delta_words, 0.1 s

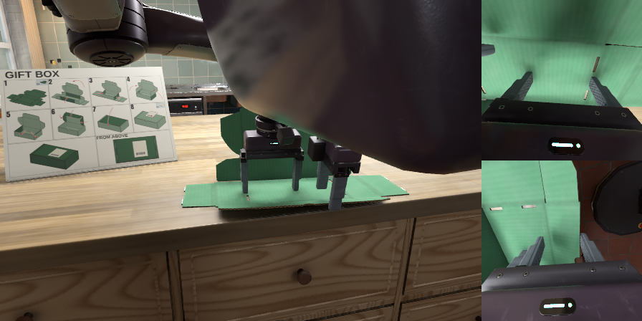R 163 238 547, -2 98 18, 9 18 -98, 61. L 60 253 626, -1 99 11, -100 0 -9, 99. Base. Camera 268, -1 30 95, 100 2 0

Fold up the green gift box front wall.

R left 1 up 12 away 10 tipaway 1 tipleft 1 close 5 L down 16 near 3 tipaway 0 close 1 B500500500
